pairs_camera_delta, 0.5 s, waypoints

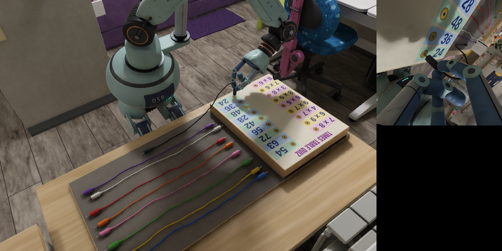R 176 -141 1070, -62 77 17, -57 -29 -77, 14, tips 0 28 102, 8 0 144, -8 1 144. Base. Camera 780, -7 -69 -72

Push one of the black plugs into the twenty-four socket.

position x=+4 y=+10 z=+14 grip=-13 thumb thumb_x=+0 thumb_y=+0 thumb_z=+1 index index_x=-12 index_y=-2 index_z=-7 middle middle_x=+12 middle_y=-2 middle_z=-7 | base forward=+0 left=+0 turn_left=+0.0
